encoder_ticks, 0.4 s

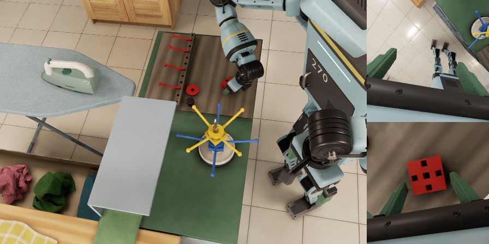R joints 87 49 -117 133 52 -95 -17, 288 -287 33, 14 -41 -90, -94 -33 0, 79. L joints -11 145 39 83 140 -100 27, 401 312 519, 0 0 -100, 0 -100 0, 110. Torso joints 514. Base. Camera 698 519 1323, -10 -49 -87, -93 37 -10
3043,2608,716,3563,2635,966,1850,79,1917,3694,2489,2997,3639,916,2350,110,514,0,0,2048

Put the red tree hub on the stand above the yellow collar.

3035,2606,712,3555,2625,972,1851,79,1917,3694,2489,2997,3639,916,2350,110,514,0,0,2048
